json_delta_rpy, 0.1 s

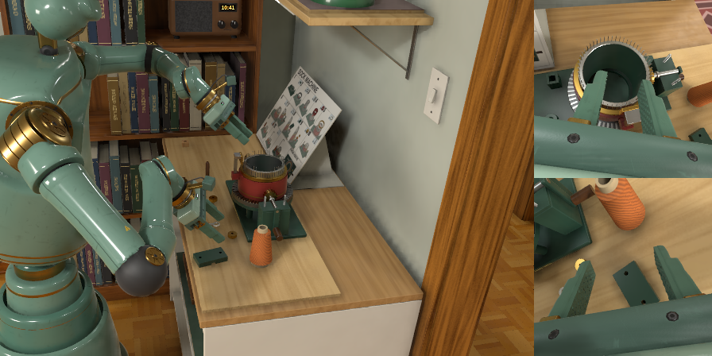R 443 -131 120, 66 7 -75, -11 -98 -19, 64. L 547 118 240, 71 -29 -64, -37 -93 0, 35. Base. Camera 282 -1269 882, 20 85 -48, 98 -20 6

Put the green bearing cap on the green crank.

{"right": {"position": {"x": -15.2, "y": 3.5, "z": -11.3}, "rotation": {"roll": -2.4, "pitch": -2.6, "yaw": 4.4}}}
